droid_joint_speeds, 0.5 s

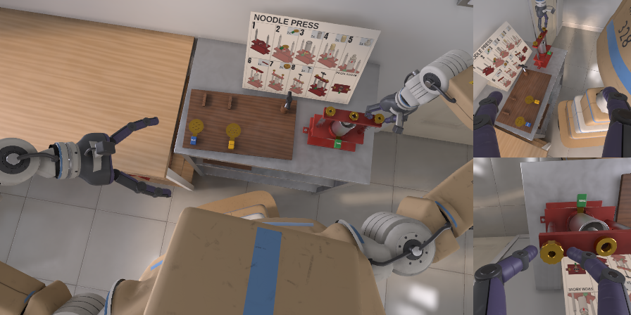R joints 100 76 -114 94 -75 1 47, 315 -527 1019, 1 0 -100, 48 88 1, 37, tips 0 -27 146, 0 27 147. L joints 99 53 -59 128 -61 34 -172, 289 96 1330, -3 -77 -64, -100 5 -1, 126, tips 0 75 146, 0 -74 147. Torso joints 657. Base. Camera 134 -27 1921, 19 -4 -98, -25 -97 0

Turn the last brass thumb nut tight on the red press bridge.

[0.05, -0.01, -0.06, -0.01, 0.01, 0.02, -2.23, 0.70, 0.000, 0.000, 0.000, 0.000, 0.000, 0.000, 0.00, 0.00, 0.00, 0.00, 0.00, 0.00, 0.00, 0.00, 0.000, 0.000, 0.000, 0.000, 0.000, 0.000, 0.000, 0.000, 0.000, 0.000]
